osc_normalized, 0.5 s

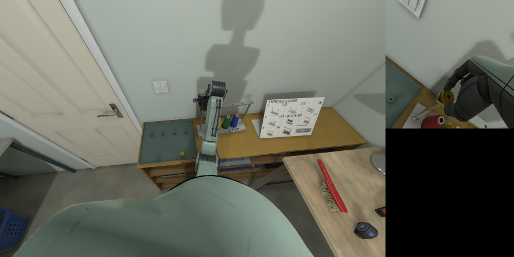R 671 217 282, 2 2 -100, 81 58 3, 10, tips 10 36 148, 29 77 150, 8 53 84, -13 50 74. Base. Head 24 54. Camera 98 30 865, 54 24 -81, 41 -91 0

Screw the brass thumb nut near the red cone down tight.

[-0.001, -0.003, 0.002, 0.000, 0.000, 0.000, 0.70, 0.009, -0.084, 0.012, -0.028, 0.085, 0.016, 0.000, 0.000, 0.000, 0.000, 0.000, 0.000, 0.000, 0.000, 0.000, 0.000, 0.000]
